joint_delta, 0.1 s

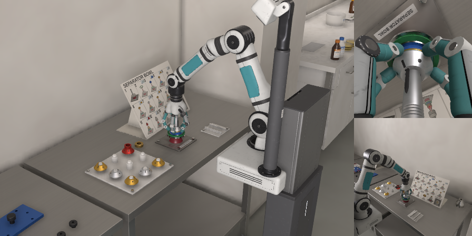R joints 1 19 115 0 46 -2, 531 -4 946, 0 0 -100, 100 3 0, 54, tips 0 -34 146, 33 -11 146, 21 28 146, -21 28 146, -33 -12 146. Torso joints 661. Base. Camera -699 1648 2007, 54 -72 -44, -80 -60 1

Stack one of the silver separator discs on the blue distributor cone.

R500501500500499500504t500498500i501500500m501502500r500501500l499500500 B500500500
